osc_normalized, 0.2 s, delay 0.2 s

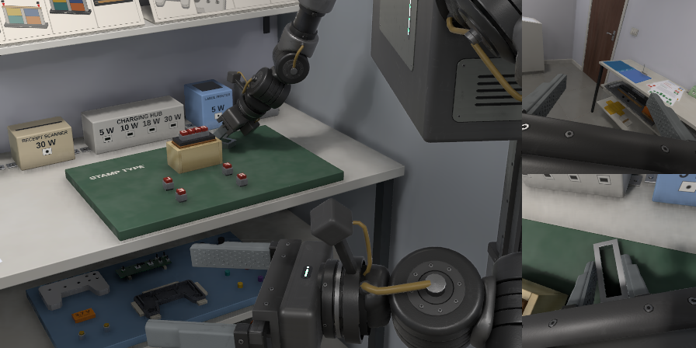R 382 -764 40, 58 -40 -71, -58 -82 0, 34. L 390 410 364, 96 -25 -7, -25 -97 1, 110. Camera 344 970 727, -3 -91 -41, -100 4 -2

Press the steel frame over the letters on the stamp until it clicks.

[0.017, 0.035, 0.129, -0.001, 0.002, 0.173, 0.57, 0.000, 0.000, 0.000, 0.000, 0.000, 0.000, -1.00]
